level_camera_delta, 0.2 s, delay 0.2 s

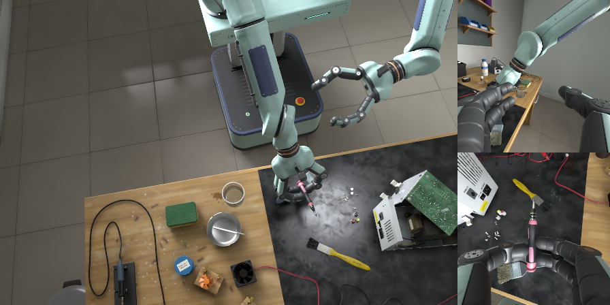R 138 1096 342, 28 87 -39, -93 15 -32, 10, tips 0 -20 158, 15 12 160, -15 13 160. L 206 937 543, -90 14 -40, -43 -24 87, 86, tips 0 60 177, 15 -49 178, -15 -49 178. Camera 1180, -7 91 40, 100 7 0

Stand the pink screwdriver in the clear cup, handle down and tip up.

R450485508482484493490t500510495i500490495m500492496 L460516459512488508468t500485500i500519500m500519500
